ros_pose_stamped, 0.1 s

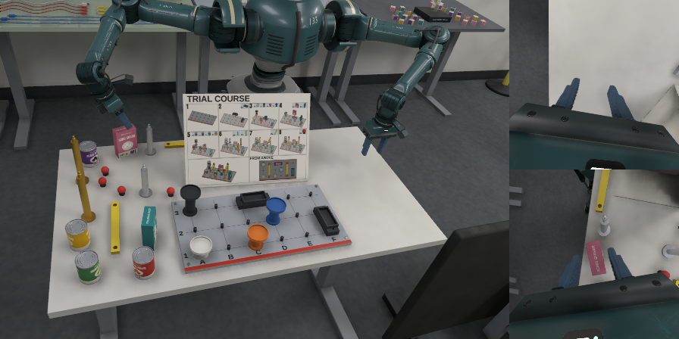R 174 -566 137, -14 38 -91, 94 35 0, 50. L 402 254 100, -1 0 -100, 1 -100 0, 52. Base. Camera 1332 -577 934, -70 30 -65, 29 95 12
right_pose: {position: {x: 0.1735, y: -0.5665, z: 0.1369}, orientation: {x: -0.557, y: -0.804, z: -0.118, w: 0.170}}
right_gripper: {position: 0.0496}
left_pose: {position: {x: 0.4024, y: 0.2543, z: 0.1000}, orientation: {x: -1.000, y: -0.006, z: 0.003, w: 0.001}}
left_gripper: {position: 0.0523}
base: {forward: 0.0000, left: 0.0000, turn_left: 0.000}

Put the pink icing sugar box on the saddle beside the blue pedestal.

right_pose: {position: {x: 0.1737, y: -0.5664, z: 0.1335}, orientation: {x: -0.557, y: -0.805, z: -0.118, w: 0.170}}
base: {forward: -0.0001, left: 0.0000, turn_left: 0.000}
